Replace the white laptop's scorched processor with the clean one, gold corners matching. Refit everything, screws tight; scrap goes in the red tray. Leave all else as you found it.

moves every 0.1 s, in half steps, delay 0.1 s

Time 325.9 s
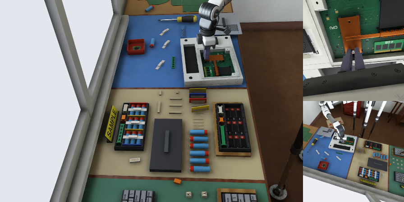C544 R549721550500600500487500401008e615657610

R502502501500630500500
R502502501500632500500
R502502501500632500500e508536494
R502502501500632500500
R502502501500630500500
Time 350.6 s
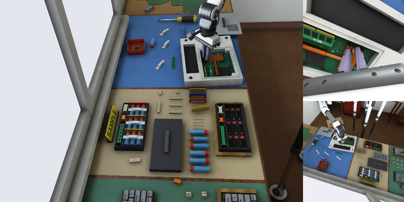C544 R549721550500600500441500581013e611641610

hold
hold
hold
hold
R500500500500530500500
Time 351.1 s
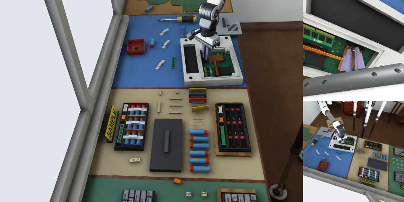C544 R549721550500600500442500581008e611641610

R500500500500578500500
R500500500500616500500
R500500500500630500500
R500500500499632502500
R500500500499632502500
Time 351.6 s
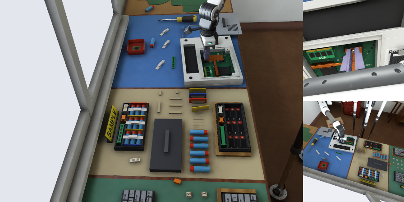C544 R549721550500600501516499599008e611642610

R500500500499632502500
R500500500500632500500e503514503
R500500500500632500500
R500500500499632502500
R500500500499632502500
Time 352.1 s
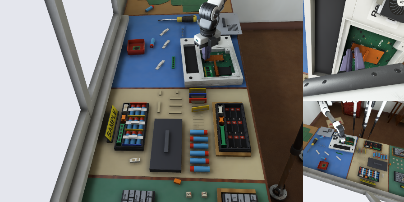C544 R549721550500600501596500529008e612644611

R500500500499632502500e506518502
R500500500500632500500
R500500500500632500500
R500500500500632500500
R500500500499632502500
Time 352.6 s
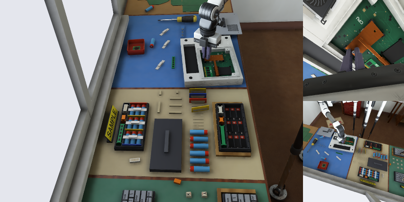C544 R549721550500600501567500426008e613648611

R500500500499632502500
R500500500500632500500
R500500500500632500500
R500500500500632500500e504526498
R502500501500632500500
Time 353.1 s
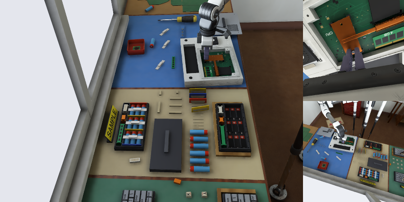C544 R549721550500600500463500407008e614653611

R502500501500632500500
R500500503500632500500
R500500503500632500500
R502500501500634500500
R502500501500632500500
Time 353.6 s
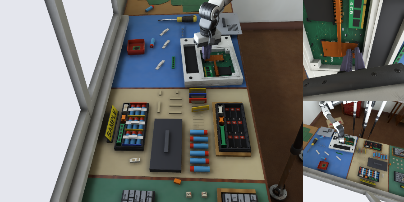C544 R549721550500600500400500493008e615658610

R501500498500600500500
R501500498500552500500
hold
hold
hold
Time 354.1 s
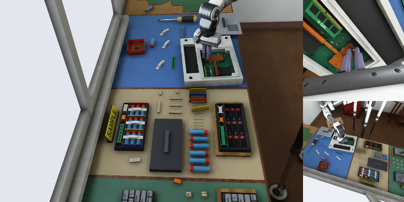C544 R549721550500600501412499548008e615661610

hold
R500500500498500499510
R500500500498500499505
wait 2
R500500500500492500500
R500498500500454500500
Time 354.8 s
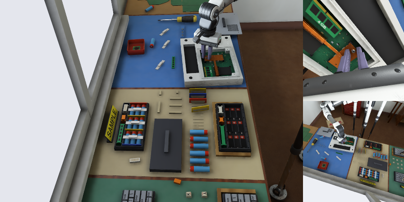C544 R549721550500600500412500548013e615661610

R500496500500414500500
R500496500500392500500
R500500500500388500500e496484502
R500502500502388501500
R500504500500396500500
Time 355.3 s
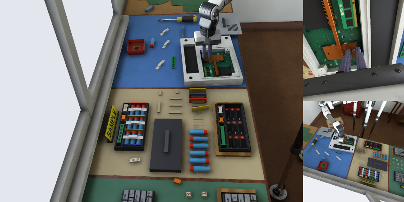C544 R549721550500600500403500474013e615656611

R500502500500434500500
hold
R500500500500496500500
hold
R500500500500500500487
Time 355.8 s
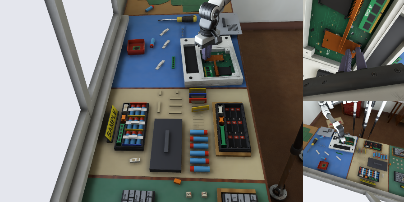C544 R549721550500600500421500439013e614655611

hold
hold
hold
hold
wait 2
R502500501500528500500
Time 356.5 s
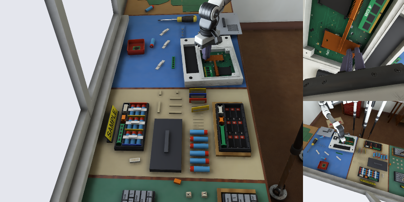C544 R549721550500600500421500439008e614655611

R502500501500570500500
R500500500500602500500
R500500500501614498500
R500500500500616500500
R500500500500614500500
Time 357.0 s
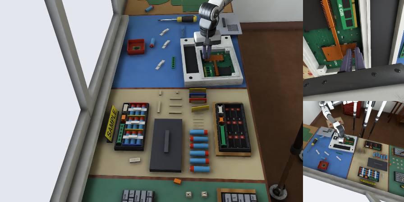C544 R549721550500600500401500512008e615658610

R502500501500588500500
R500500500500546500500
hold
hold
hold
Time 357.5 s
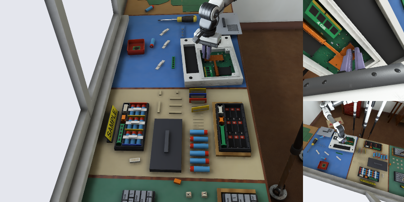C544 R549721550500600501413500550008e615660610

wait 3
R498500499
hold
hold
R498500499500500500510
R498500499500500500505
hold
hold
R499494502499498502500
R498474509500492500500e505494504
R493456526500480500500
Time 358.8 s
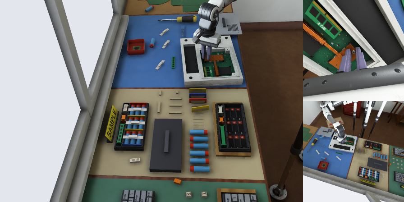C544 R549720550500600500413500549013e615660610

R481462558500456500500
R472478590500434500500
R467492609498422499500
R466498613500418500500
R466500613500414500500
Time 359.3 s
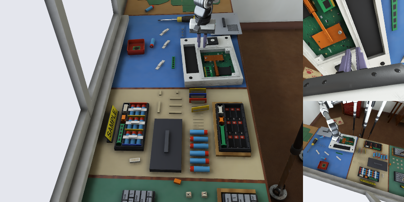C544 R543714568500600500400500504013e621653615

R467502612500414500500
R466502613500414500500e505490504
R466502613502414501500e502496501
R465500610502414501500
R465502610500414500500
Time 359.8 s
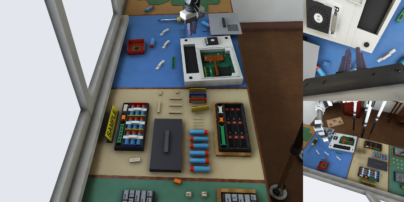C544 R535714596500600500423500436013e622651615

R465506610500414500500
R466512606500416500500
R475530584502426501500
R483546557502440501500
R493548526502464501500
